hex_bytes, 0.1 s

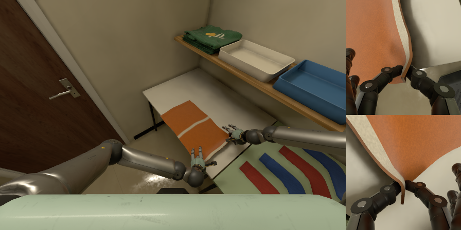R 399 749 377, -3 90 44, -30 -43 85, 0, tips 0 -10 144, 23 78 145, 0 7 148, -23 78 145. L 168 749 215, 33 80 51, 28 43 -86, 0, tips 0 10 146, 23 -78 145, 0 -6 147, -23 -78 145. Base. Head 0 53. Camera 1544, 0 80 61, 100 0 0

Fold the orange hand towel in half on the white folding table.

7F88547AE8257F67F5FFF8008008008008008008008008008008008008177B57B37E480C7EBFFA800800800800800800800800800800800800800800800800800
